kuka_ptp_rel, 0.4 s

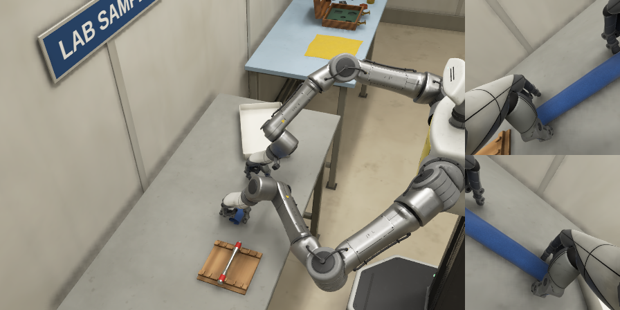R joints 110 13 -124 68 -92 40 -92, 702 82 18, 0 0 -100, 100 -2 0, 33, tips 13 14 134, 16 80 136, 6 47 80, -11 43 71. L joints 43 55 -47 106 39 -70 55, 704 292 18, 0 0 -100, -100 2 0, 46, tips 13 -16 134, 16 -110 135, 7 -47 80, -11 -43 72. Torso joints 690. Base. Camera 211 1315 1305, 33 -68 -66, -92 -39 -5

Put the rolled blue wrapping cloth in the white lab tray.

R: GRIP(23.6)
R: SET_thumb({thumb_x 0.4, thumb_y 3.4, thumb_z 0.0})
R: SET_index({index_x -0.1, index_y -6.4, index_z 0.1})
L: GRIP(44.2)
L: SET_thumb({thumb_x 0.2, thumb_y -1.5, thumb_z 0.0})
